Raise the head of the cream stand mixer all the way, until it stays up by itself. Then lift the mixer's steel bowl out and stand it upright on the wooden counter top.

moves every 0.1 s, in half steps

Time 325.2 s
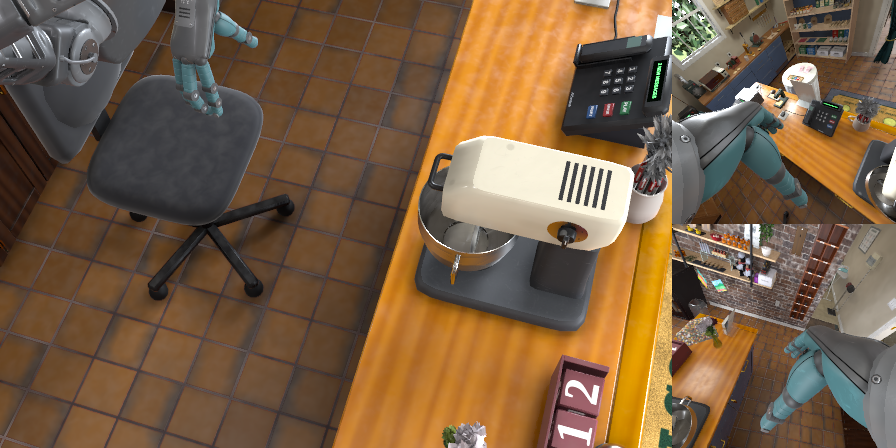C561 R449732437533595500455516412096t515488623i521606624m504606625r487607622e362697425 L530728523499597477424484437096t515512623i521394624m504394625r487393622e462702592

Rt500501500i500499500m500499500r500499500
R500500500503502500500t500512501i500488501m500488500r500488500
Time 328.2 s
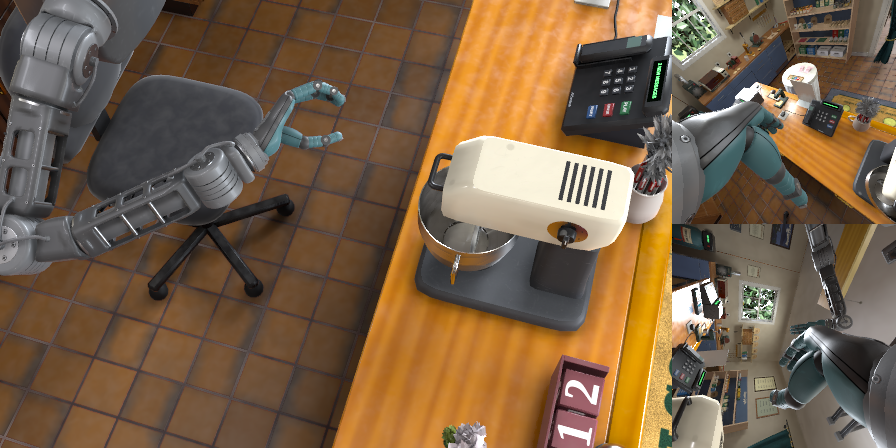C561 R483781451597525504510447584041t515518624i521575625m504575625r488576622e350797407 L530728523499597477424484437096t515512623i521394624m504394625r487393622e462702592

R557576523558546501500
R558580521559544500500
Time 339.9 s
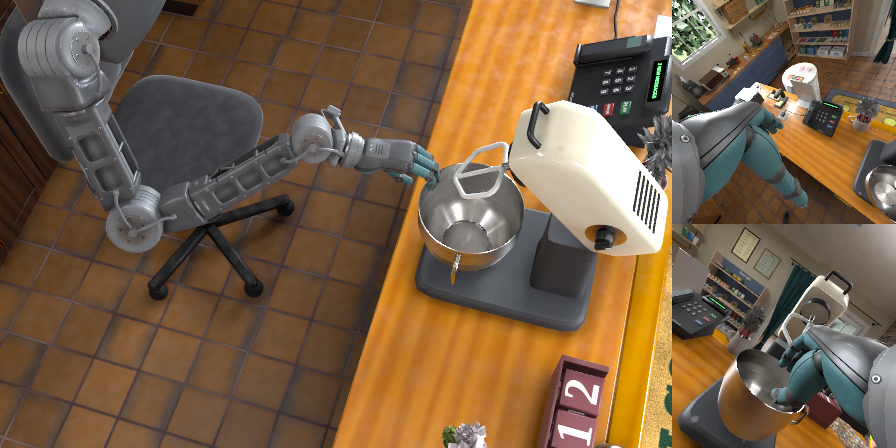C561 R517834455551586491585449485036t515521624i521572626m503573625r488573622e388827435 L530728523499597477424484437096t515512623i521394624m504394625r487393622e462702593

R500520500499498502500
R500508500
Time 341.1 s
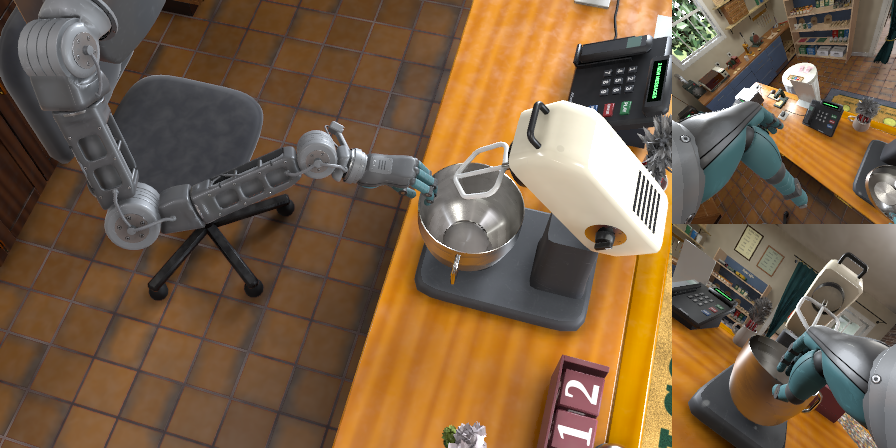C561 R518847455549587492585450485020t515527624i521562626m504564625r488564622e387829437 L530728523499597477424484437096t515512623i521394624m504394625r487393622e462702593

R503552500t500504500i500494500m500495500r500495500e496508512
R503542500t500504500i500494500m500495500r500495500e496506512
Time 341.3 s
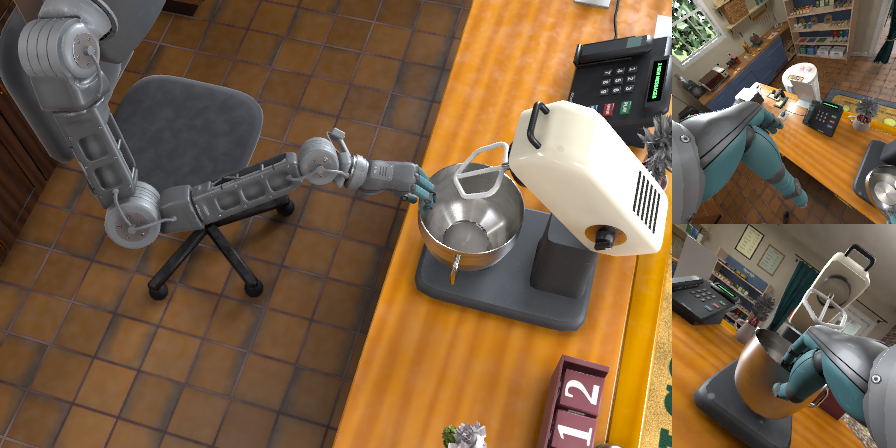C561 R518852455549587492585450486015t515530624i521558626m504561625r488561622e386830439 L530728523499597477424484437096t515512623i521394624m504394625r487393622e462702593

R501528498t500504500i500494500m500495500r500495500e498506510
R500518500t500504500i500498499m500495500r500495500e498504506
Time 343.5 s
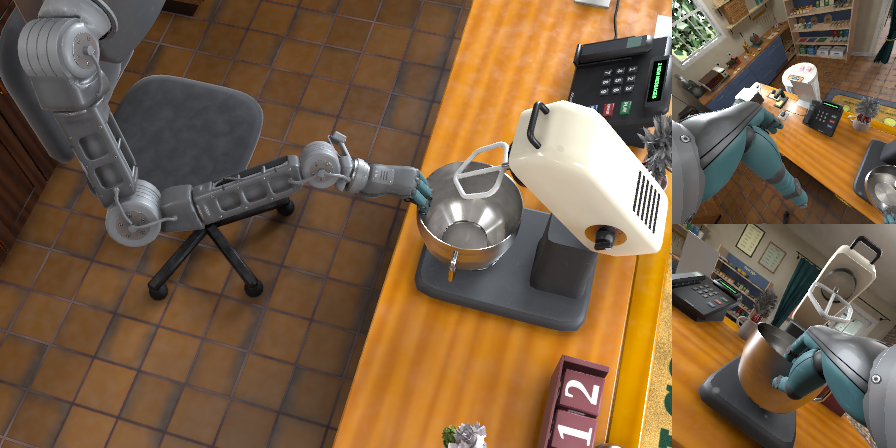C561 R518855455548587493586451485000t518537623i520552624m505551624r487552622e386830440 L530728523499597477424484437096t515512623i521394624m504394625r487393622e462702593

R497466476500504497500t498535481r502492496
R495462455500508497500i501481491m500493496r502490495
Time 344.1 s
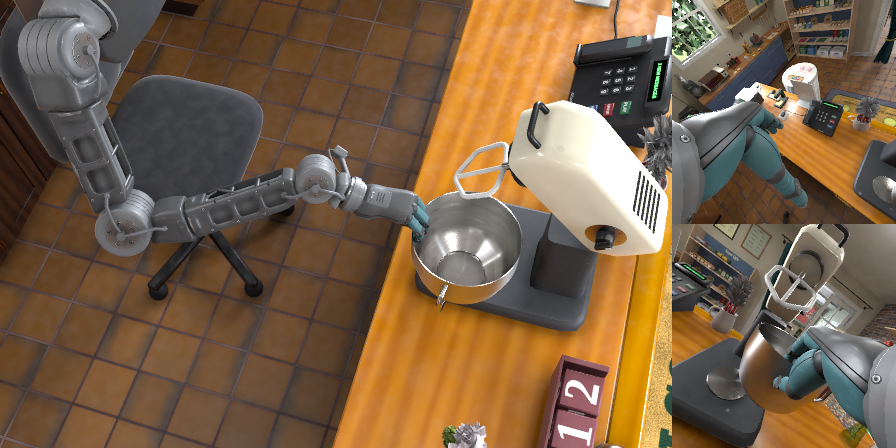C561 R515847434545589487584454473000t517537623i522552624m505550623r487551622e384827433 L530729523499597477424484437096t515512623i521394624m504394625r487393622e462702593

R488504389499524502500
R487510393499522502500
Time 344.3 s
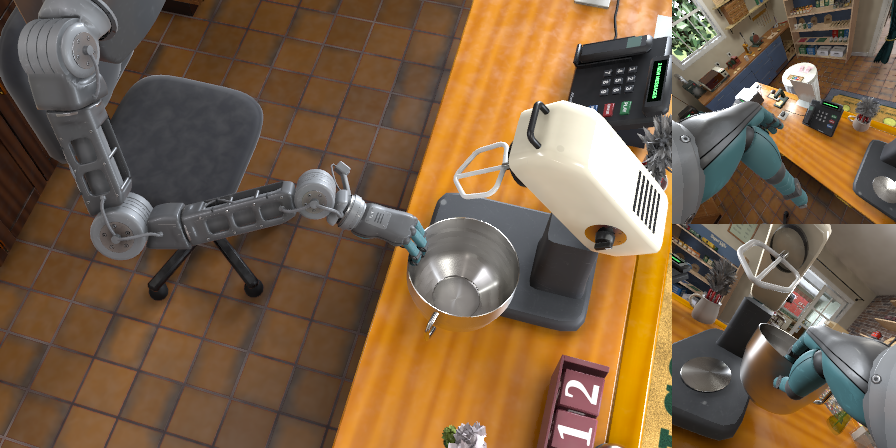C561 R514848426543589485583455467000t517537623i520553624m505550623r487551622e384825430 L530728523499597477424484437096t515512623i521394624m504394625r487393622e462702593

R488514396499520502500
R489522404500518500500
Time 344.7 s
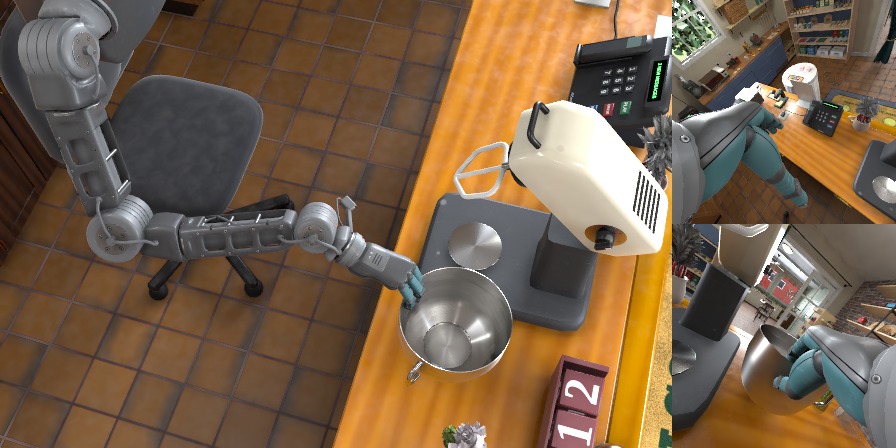C561 R511855405538590480579457456000t517537623i520553624m505550623r487550621e383824428 L530728523499597477424484437096t515512623i521394624m504394625r487393622e462702593

R493544454
R498538472497504498500
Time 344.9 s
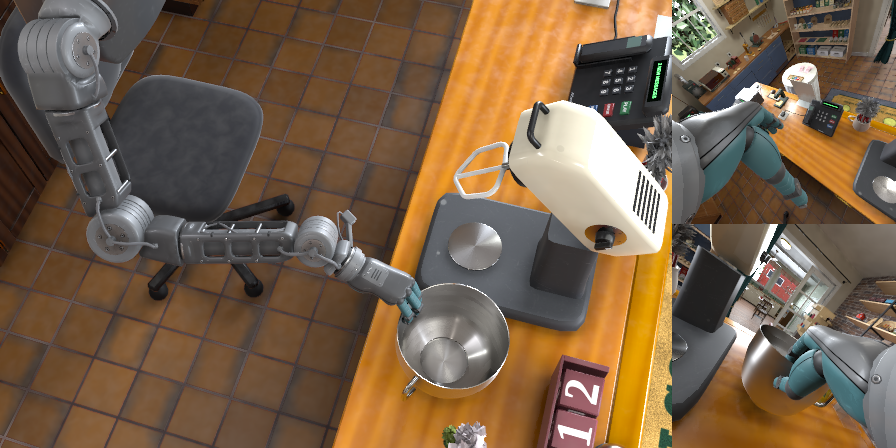C561 R511860401537591480579458455000t517537623i520553624m505550623r487550621e383824428 L530728523499597477424484437096t515512623i521394624m504394625r487393622e462702593

R499530484
R501522496e502502504
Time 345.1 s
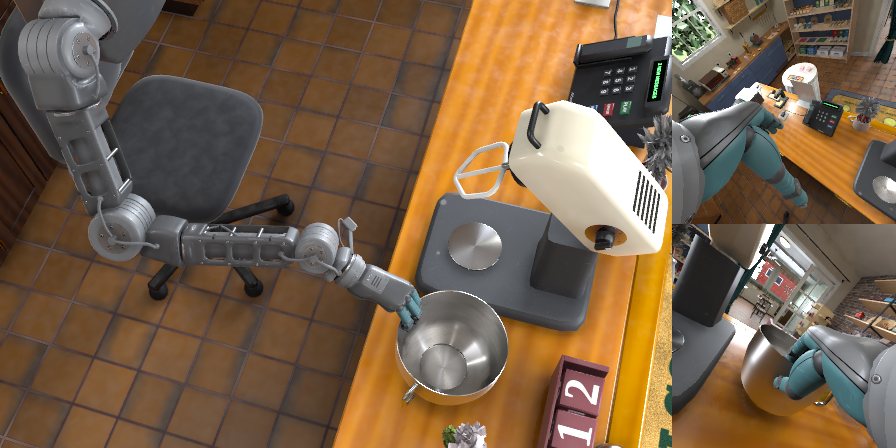C561 R511863399537591480578458454000t517537623i520553624m505550623r487550621e383824429 L530728523499597477424484437096t515512623i521394624m504394625r487393622e462702593

R500514500t496534482e502500501
R501508498e500502503
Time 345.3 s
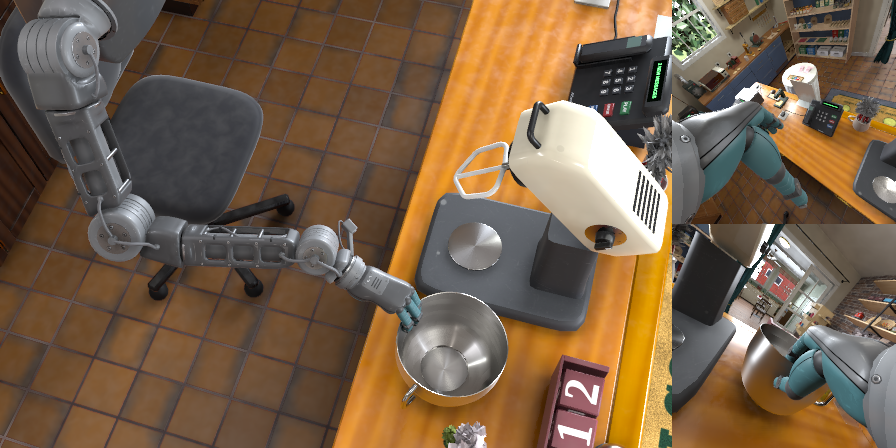C561 R511864399537591479578457454000t517537623i520553624m505550623r487550621e384824429 L530728523499597477424484437096t515512623i521394624m504394625r487393622e462702593

R500508500e501506506
Re502504504
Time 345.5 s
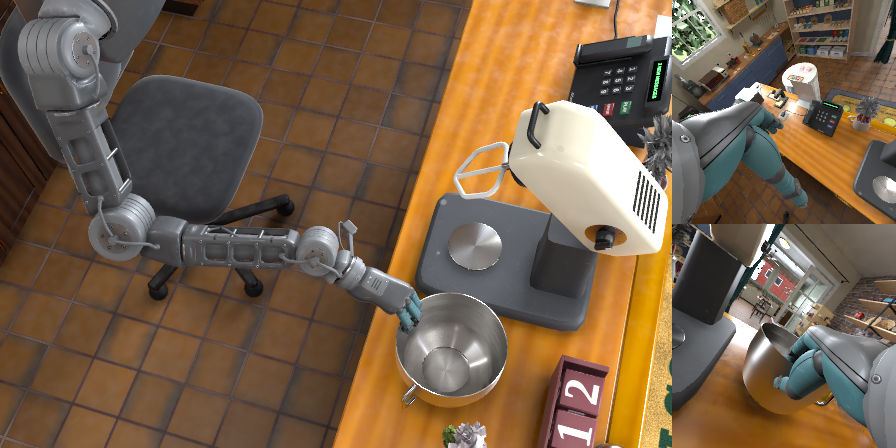C561 R511865399537590479578457455000t517538623i520553624m505550623r487550621e384824429 L530729523499597477424484437096t515512623i521394624m504394625r487393622e463702593

hold
Rt495534482
hold
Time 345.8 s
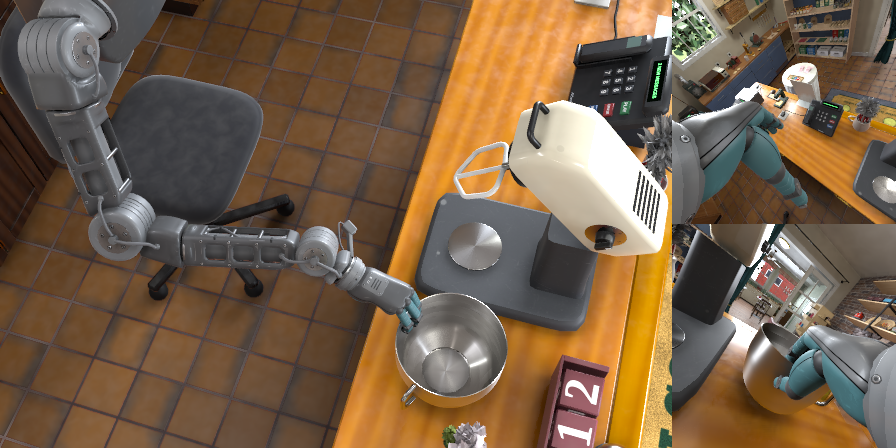C561 R511865399538590479578457455000t517538623i520553624m505550623r487550621e384824429 L530728523499597477424484437096t515512623i521394624m504394625r487393622e463702593

hold
Rt487496498i499508501m500509501r499510501
Rt486484498i498508500m501508500r501508500
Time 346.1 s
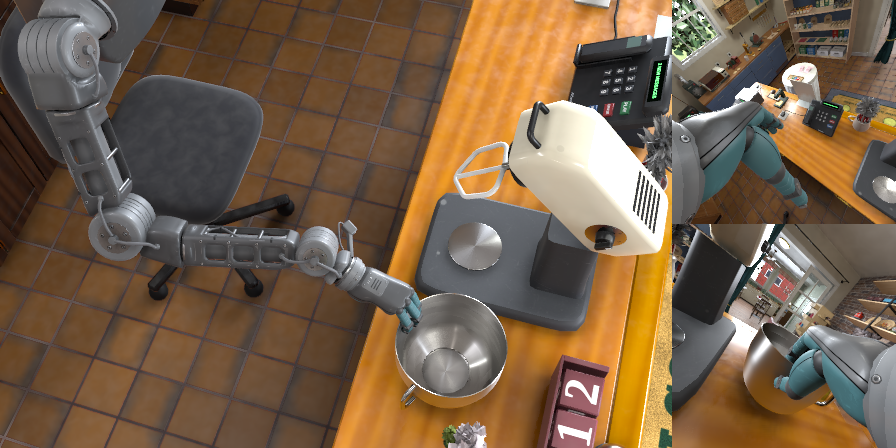C561 R511865399538590479578457455000t516538623i520554624m505551623r487551621e384824429 L530728523499597477424484437096t515512623i521394624m504394625r487393622e463702593

Rt487483498i498508500m501508500r502508500
Rt497485498i498508499m501510500r501510501
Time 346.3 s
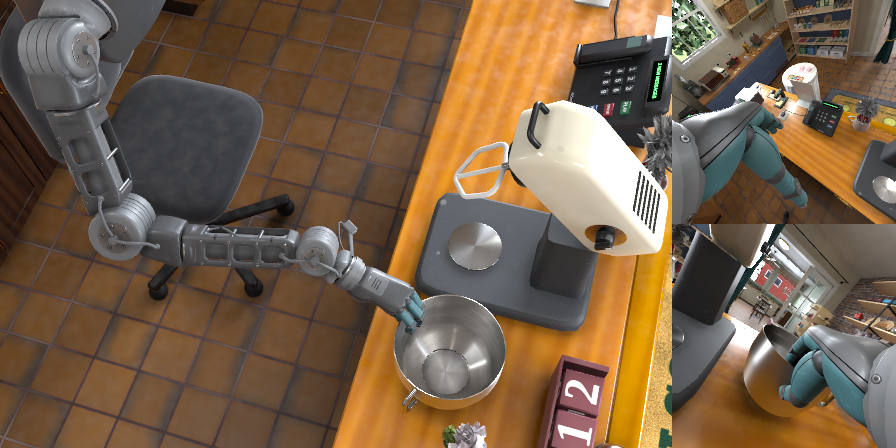C561 R511865399538590479578456455017t504526621i518560624m505558623r488557621e384824429 L530728523499597477424484437096t515512623i521394624m504394625r487393622e463702593

R499506502500500503500t498492500i501508499m500511501r499511501
Rt499500501i502511501m499512502r499511500
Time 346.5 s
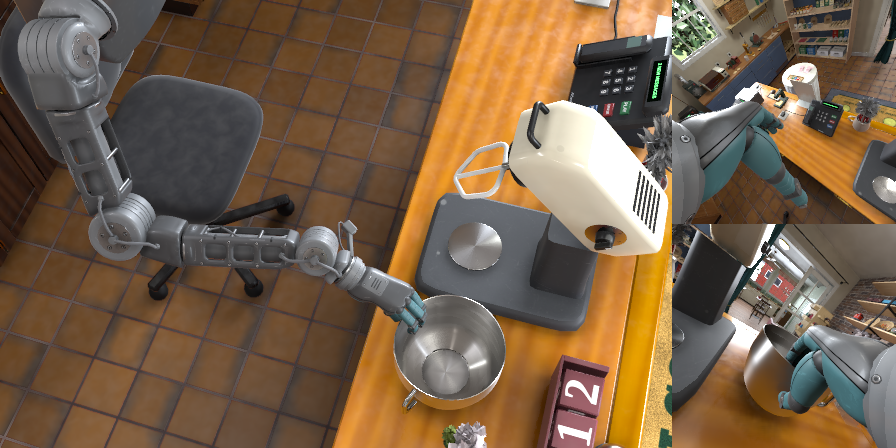C561 R511865399537590479578457455029t504520621i518565624m505564623r488564622e384824430 L530728523499597477424484437096t515512623i521394624m504394625r487393622e463702593

Rt498503502r499509500
Rt499504501i502505501r500505500
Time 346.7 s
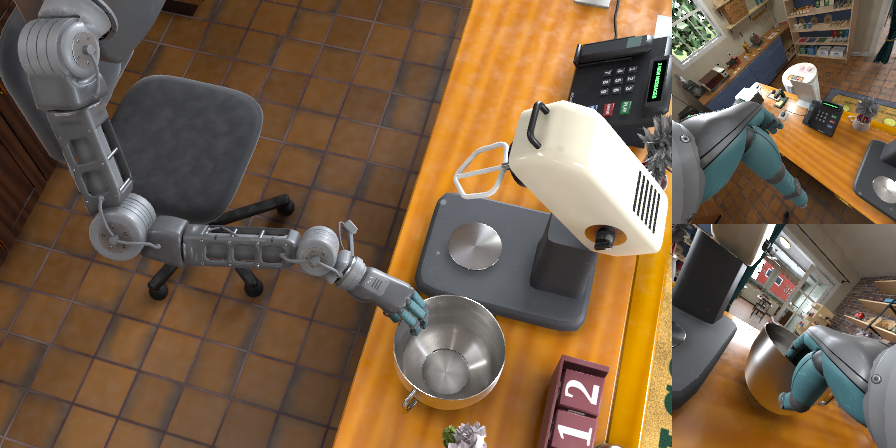C561 R511865399537590479578457455034t503520621i519570624m505570625r487569622e384824429 L530728523499597477424484437096t515512623i521394624m504394625r487393622e463702593

hold
Ri501500500
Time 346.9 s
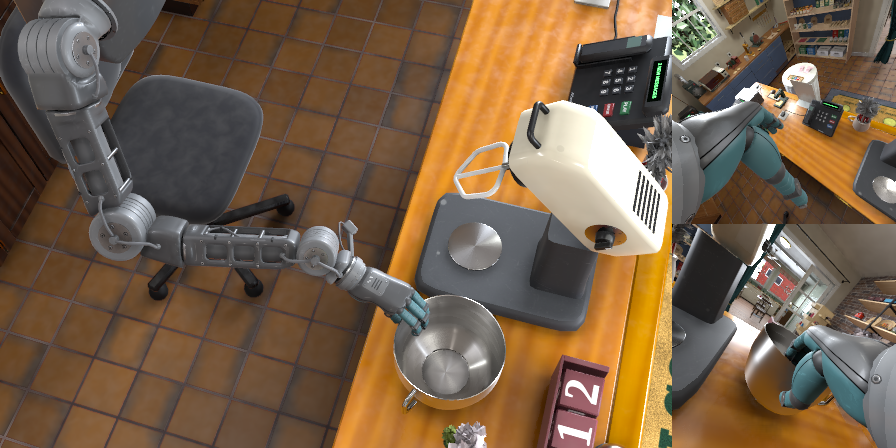C561 R511865399537591479578457455034t502523622i521572625m504572625r487572622e384824429 L530728523499597477424484437096t515512623i521394624m504394625r487393622e463702593

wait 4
R500502500
R500504500
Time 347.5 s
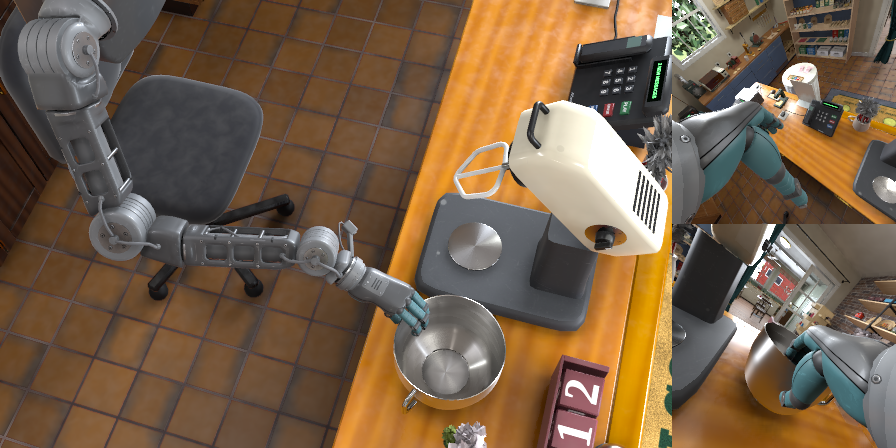C561 R511866399537590479578457455034t502523622i521572625m504572625r487572622e384824429 L530728523499597477424484437096t515512623i521394624m504394625r487393622e463702593

hold
hold
hold
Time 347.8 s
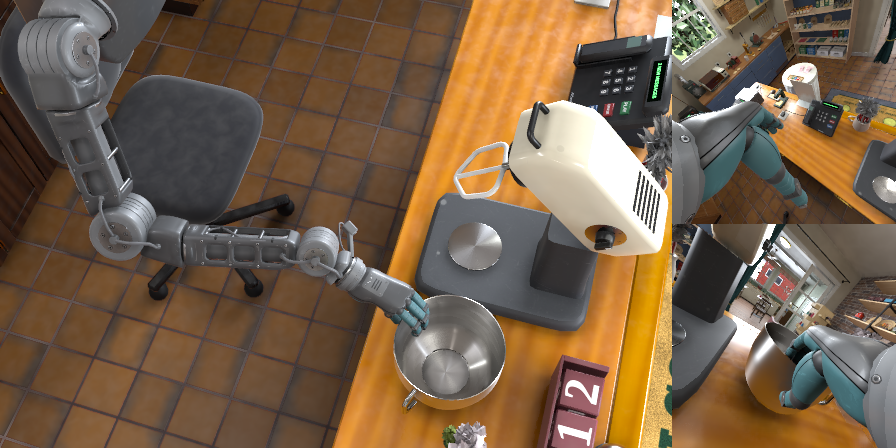C561 R511866399537590479578457455034t502523622i521572625m504572625r487572622e384824430 L530728523499597477424484437096t515512623i521394624m504394625r487393622e463702593

R500492500t513494502i500504500m500504500r500504499
R499484502
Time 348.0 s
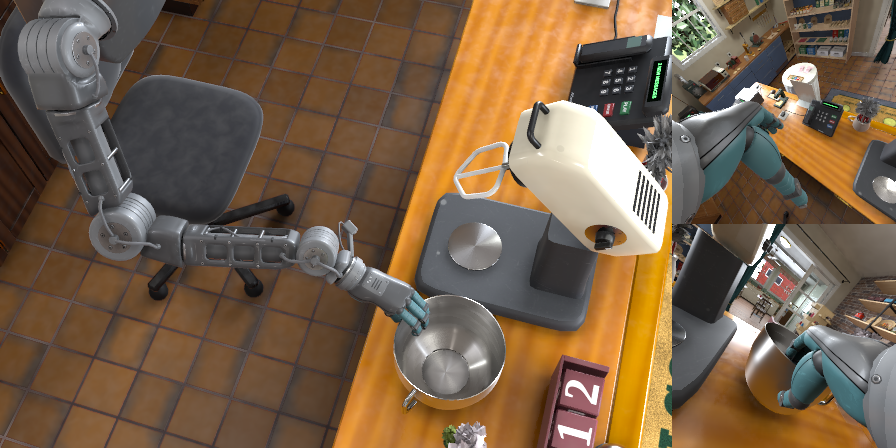C561 R511865399537591479578458455038t508520623i521574625m504574625r487574622e384824429 L530728523499597477424484437096t515512623i521394624m504394625r487393622e463702593

R497466500
R496452502
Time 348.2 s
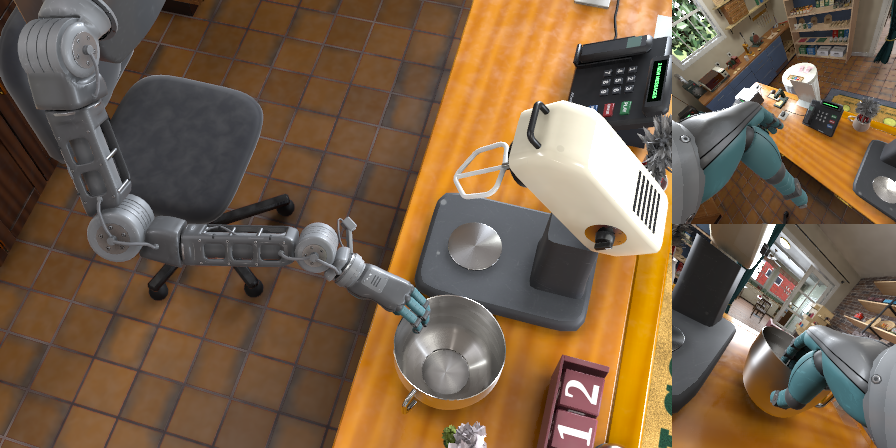C561 R510862400537591479578457455043t515518624i521576625m504576625r487576621e383824429 L530728523499597477424484437096t515512623i521394624m504394625r487393622e463702593

R489436505
R483426510
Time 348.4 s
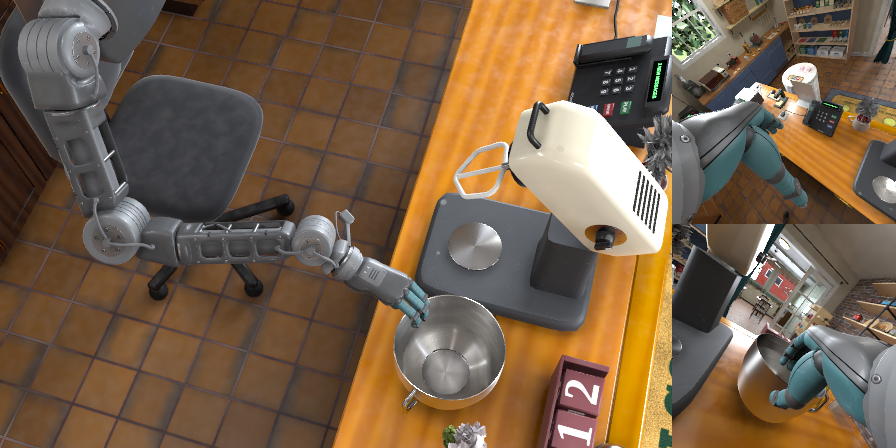C561 R509855400537590479578457455043t515517624i521576625m504576625r487576621e382823427 L530728523499597477424484437096t515512623i521394624m504394625r487393622e463702593

R469422517
R459426523502498501500
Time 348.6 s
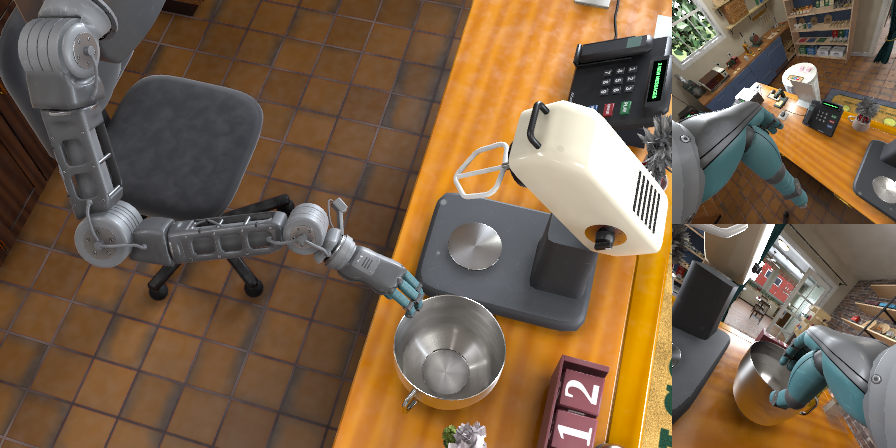C561 R506847402537590479578457455043t515517624i521576625m504576625r487576621e379821424 L530728523499597477424484437096t515512623i521394624m504394625r487393622e463702593

R454440527
R458452524
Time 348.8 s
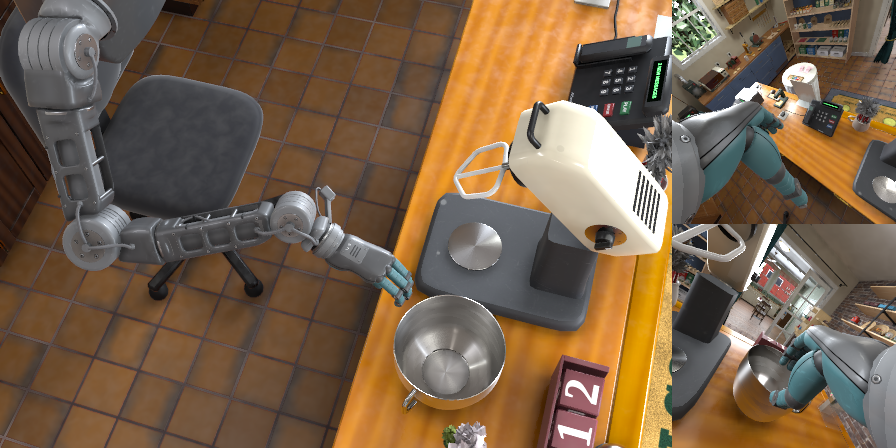C561 R501841405537591479579458455043t515517624i521576625m504576625r487576621e375820422 L530728523499597477424484437096t515512623i521394624m504394625r487393622e463702593

R469470520
R479482512
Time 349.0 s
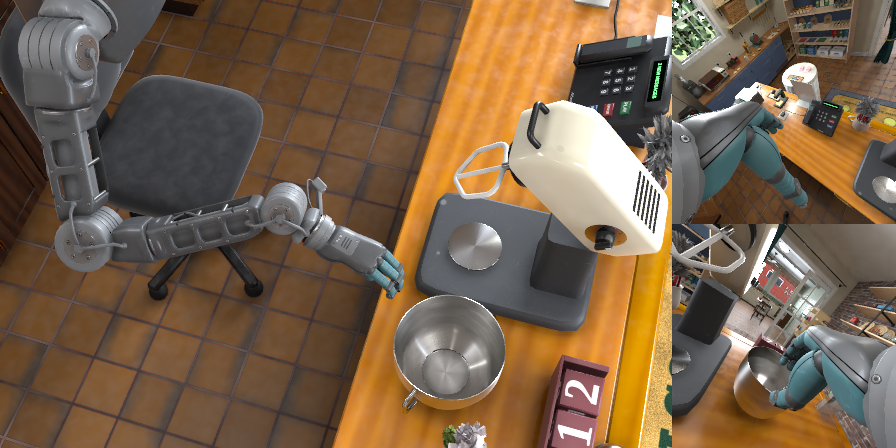C561 R498838406537591479579458455043t515517624i521576625m504576625r487576621e372819421 L530728523499597477424484437096t515512623i521394624m504394625r487393622e463702593

R491492506
hold
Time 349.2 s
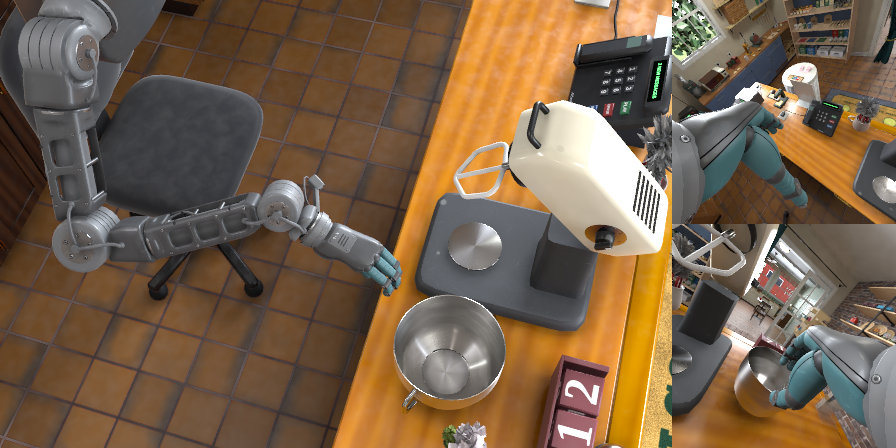C561 R498837407537591479579458455043t515517624i521576625m504576625r487576621e371819421 L530728523499597477424484437096t515512623i521394624m504394625r487393622e463702593

hold
hold
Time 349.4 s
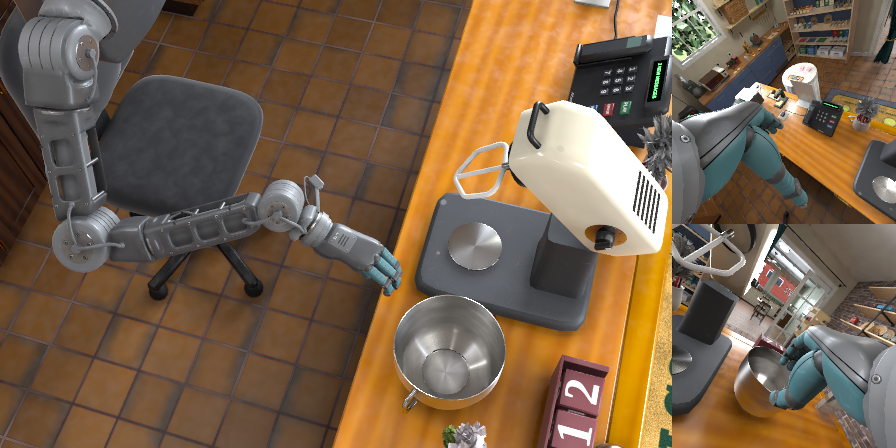C561 R498837407537591479579458455043t515517624i521576625m504576625r487576621e371819421 L530728523499597477424484437096t515512623i521394624m504394625r487393622e463702593

hold
hold
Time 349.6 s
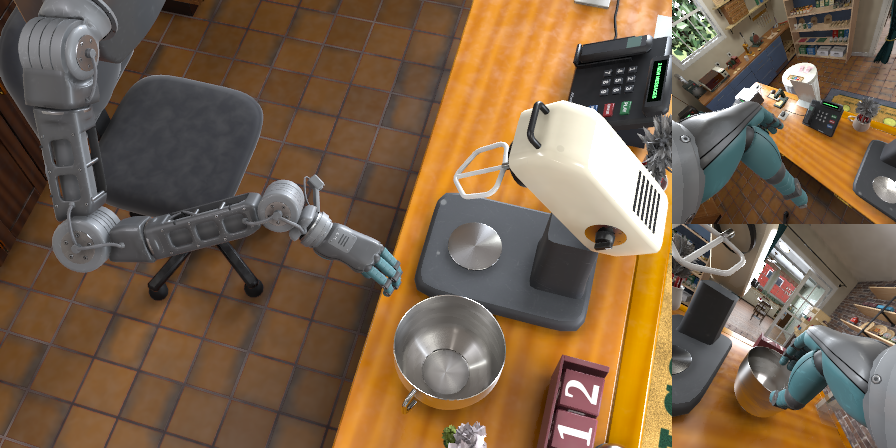C561 R498837407537591479579458455043t515517624i521576625m504576625r487576621e371819421 L530728523499597477424484437096t515512623i521394624m504394625r487393622e463702593

hold
hold
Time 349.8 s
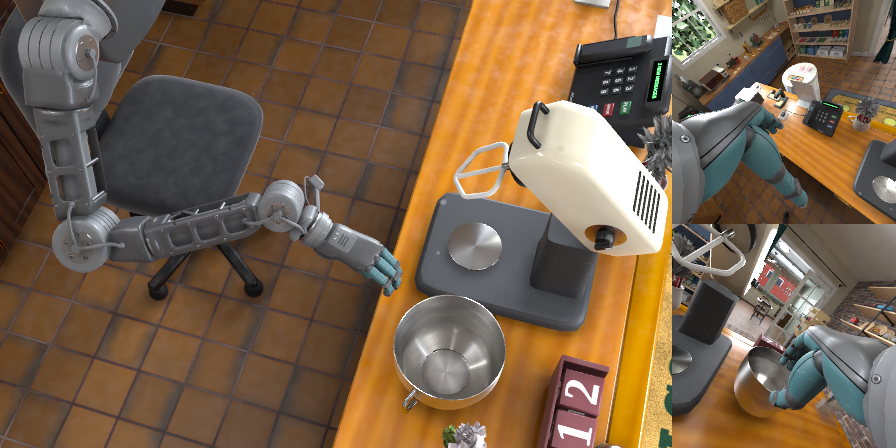C561 R498837407537591479579458455043t515517624i521576625m504576625r487576621e371819421 L530728523499597477424484437096t515512623i521394624m504394625r487393622e463702593

hold
hold
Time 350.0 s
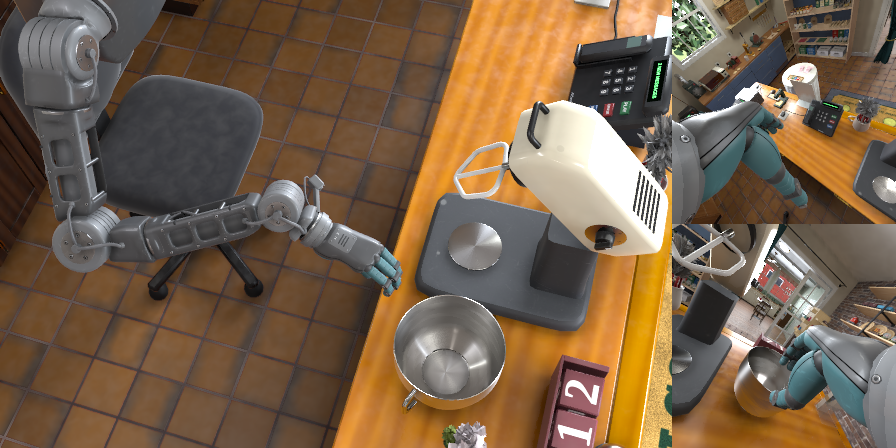C561 R498837407537591479579458455043t515517624i521576625m504576625r487576621e371819421 L530728523499597477424484437096t515512623i521394624m504394625r487393622e463702593

done
